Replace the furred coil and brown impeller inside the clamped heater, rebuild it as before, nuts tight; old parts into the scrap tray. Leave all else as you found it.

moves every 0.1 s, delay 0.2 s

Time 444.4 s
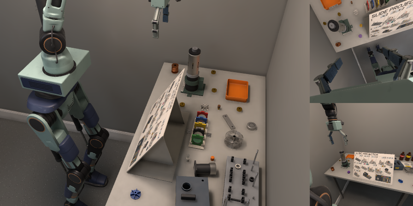C541 R506677574499600500470500405138e421591561

hold
R504500503500497500500
R509501508500493500500
R516502514500488500500
R522502519500484499500
R525501521500482499500
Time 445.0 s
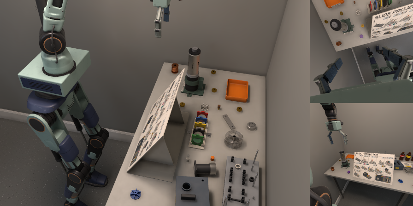C541 R508678576499600500477500403138e423592561

R526502521500481500500
R523502519500483500500
R518502515500487500500
R510500509501492499500
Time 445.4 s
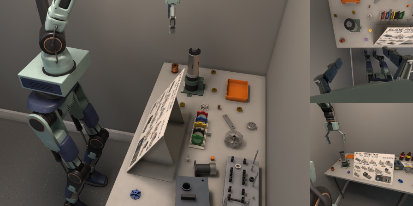C541 R519678585499600500504500400138e434597565

hold
hold
R500500500
hold
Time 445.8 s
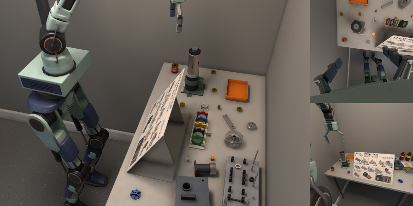C541 R523678588500600500515500401138e439600566

R500500500
R498500499 B501501500
R496500498 B503502500
R496500498 B504504500
R495500497 B504505500
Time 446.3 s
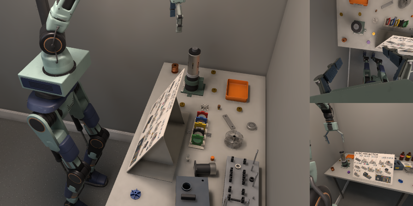C541 R523679588500600500514500401138e439600566

R493500497 B505505500
R491500496 B507506500
R491500495 B508507500
R490500495 B509508500
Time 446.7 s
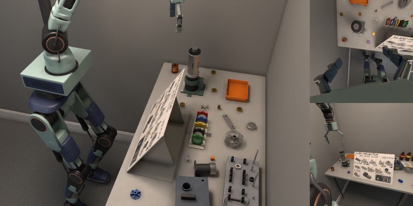C541 R523679588500600500514500401138e438599566

R488500495 B509509500
R487500494 B510509500
R487500494 B511510500
R487500493 B511510500
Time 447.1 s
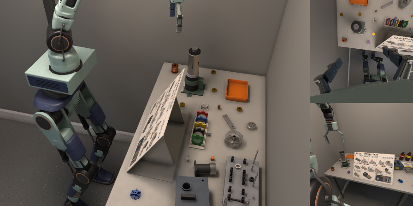C541 R523679588500600501514501401138e439596567

R486499493 B511511500
R485499494 B511511500
R485500493 B512511500
R486501493 B512511500
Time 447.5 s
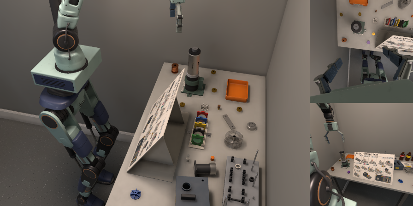C541 R523678588500600501514501401138e439592568

R485500493 B512511500
R485499494 B512511500
R486499493 B512510500
R487500493 B511510500
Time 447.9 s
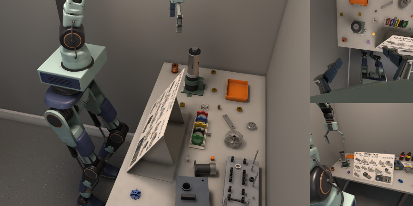C541 R523679588500600501514501401138e439591569

R488500494 B510510500
R488500495 B510509500
R489500495499500500500 B509508500
R490500494 B508508500
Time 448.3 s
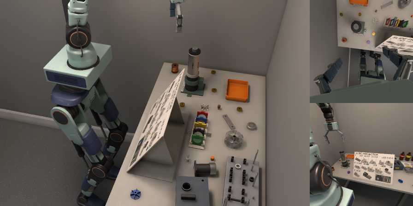C541 R523679588500600501514501401138e439589571

R491499496 B507507500
R492500497 B506506500
R493500496 B505505500
R494500497 B504504500
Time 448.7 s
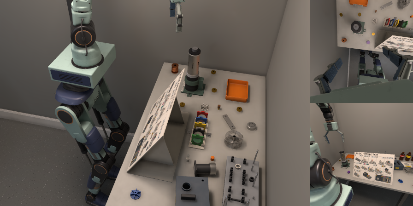C541 R523678588500600500514500401138e439588572

R496500498 B503503500
R498500499 B502501500
hold
hold
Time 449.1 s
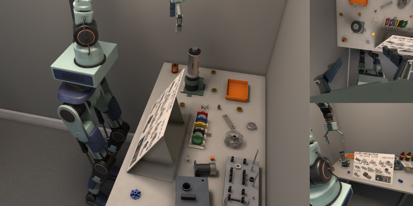C541 R523679588500600500514500401138e439588572

hold
hold
hold
R505505501500515500460
R510511502500531500460
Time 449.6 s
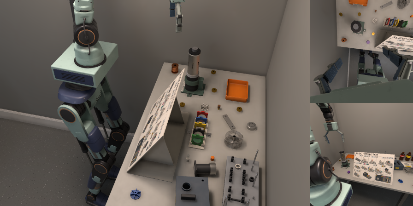C541 R523679588500600500514500401138e439587572

R515516502501544500460
R517517502501552500460
R517518503500554500460
R518518503500554500460
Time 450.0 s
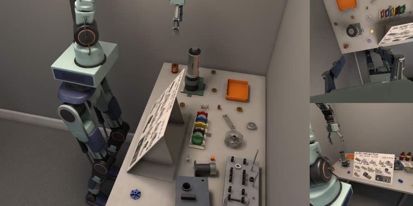C541 R527683589500600500473500404112e444588573

R518519503500555499460
R518518503500555499473
R518518503501554499500
R518519503501555499500
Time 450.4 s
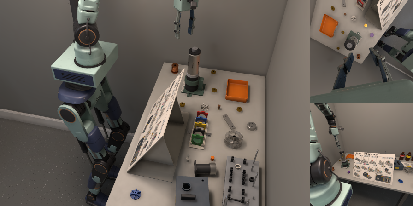C541 R534691590500600500410499456054e454591577

R518518503500556500500
R517517503500554500500
R515516502500547499500
R512512501500536499500
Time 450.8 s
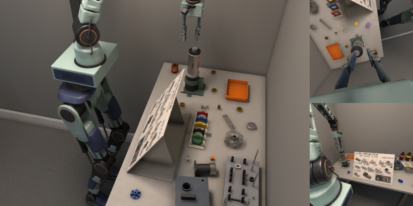C541 R542699591499600500407499536042e463596581

R506506501500521499500
R502502501
hold
hold
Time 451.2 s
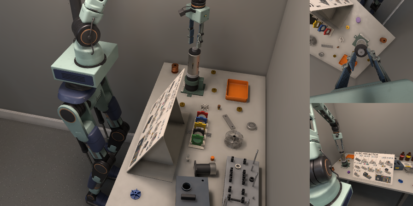C541 R548704592500600500440500580042e468599586

hold
R501504500500500500500
R502509499
R502514499
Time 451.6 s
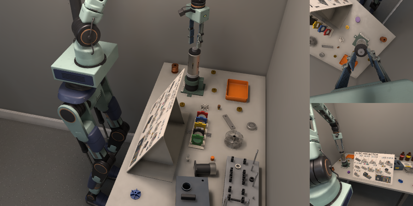C541 R548705592500600500440500580042e468599586

R501516500
R500512500
R500507500
R500504500
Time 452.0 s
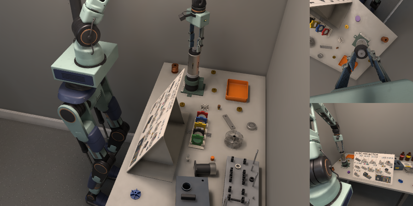C541 R548710592500600500440500580042e470600586

R500503500
hold
hold
hold
R500503500
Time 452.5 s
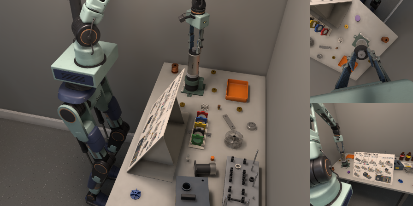C541 R548711592500600500440500580042e471601586

hold
R500504500
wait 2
R500502500
R500500501499500500490
R500500501500500500460
R500500500500500500460
R500500499500500500464
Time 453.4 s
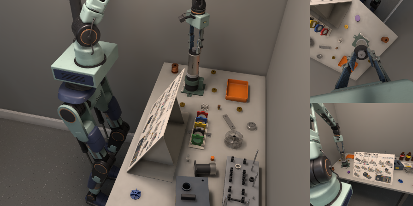C541 R548711592500600500440500580042e471601587

hold
hold
hold
hold
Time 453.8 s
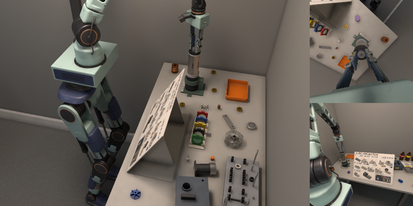C541 R548711592500600500440500580027e471601586

R500500500500475500500
R500500500499450500500
R500500500499441500500
R500500500500441500500
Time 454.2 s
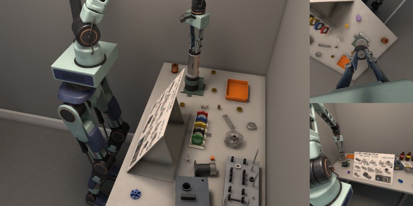C541 R548711592500600500429500571026e471601586

R500500500500442500500
R500500500500441500500
R500500500500441500500
R500500500500441500500
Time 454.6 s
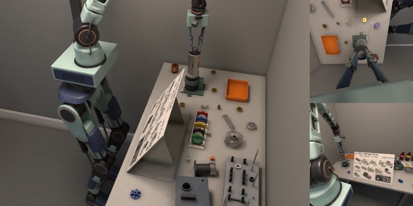C541 R548711592500600500401500489026e472600581

R500500500500442500500
R500500500500442500500
R500500500500442500500
R500500500500442500500
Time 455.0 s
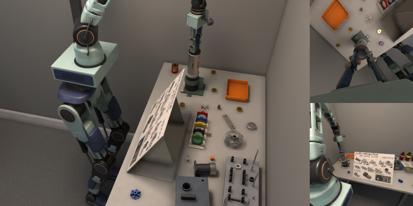C541 R548711592500600500446500416026e473600575

R500499500500442500500
R500499500500442500500
R500499501500441499500
R500499501500441499500
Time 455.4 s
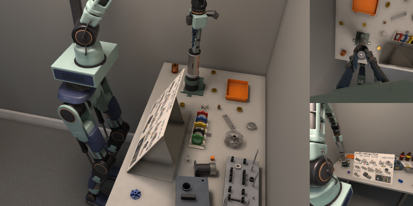C541 R548711592500600500531500405026e474601570

R500499501500441499500
R500499501500441499500
R500499501500441499500
R500499501500441499500
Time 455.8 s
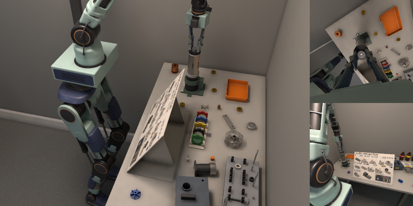C541 R548711592499600500597501476026e476603563

R500499501500442499500
R500499501500441499500
R500499501501441499500
R500499501501446499500
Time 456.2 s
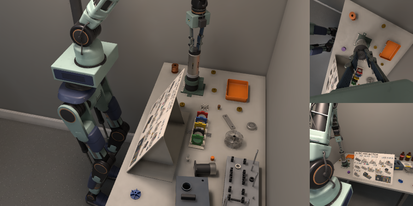C541 R548711592499600499586501551026e477604558

R500499501501466499500
hold
hold
hold
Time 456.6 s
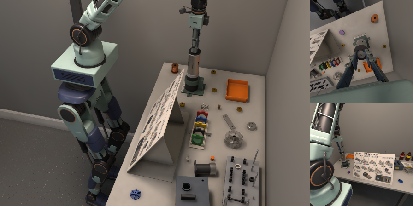C541 R548711592500600499528501596026e479606552

R500500501501500500515
R500502501501504500500
R500502501501525500500
R500501499501547500500
